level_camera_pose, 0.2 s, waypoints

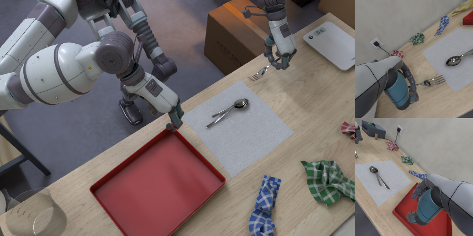R -42 785 461, 0 100 0, 82 0 -57, 44, tips 22 26 153, 30 90 155, 6 90 154. L 349 869 731, 0 100 0, -57 0 82, 0, tips 25 -46 133, 28 -67 135, 9 -56 79. Base. Camera 1790, 0 87 50, 100 0 0
R489696365500600500582500443044t500500500i500500500m500500500 L587717433500600500443500582000t500500500i500500500m500500500 B500500500

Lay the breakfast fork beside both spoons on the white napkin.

R490696365500600500582500443044t500499500i500499500m500500499 L583716427500600500441500581000t501495498i501504498 B501500500
